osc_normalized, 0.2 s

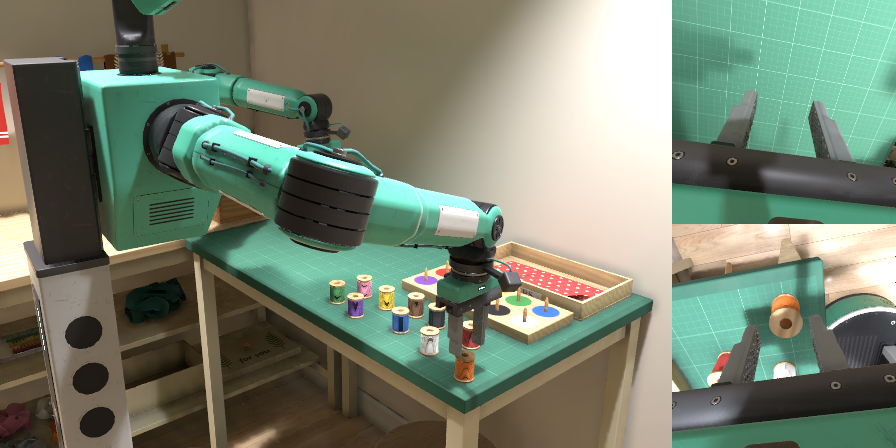R 406 -537 869, 0 0 -100, -99 -12 0, 47. L 536 156 960, 2 -15 -99, -99 -12 0, 50. Base. Camera -277 -1254 1395, 49 81 -31, 85 -52 -2

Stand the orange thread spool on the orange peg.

[-0.007, -0.001, -0.073, 0.000, 0.000, 0.000, 0.15, 0.000, 0.000, 0.000, 0.000, 0.000, 0.000, 0.10, 0.000, 0.000, 0.000]
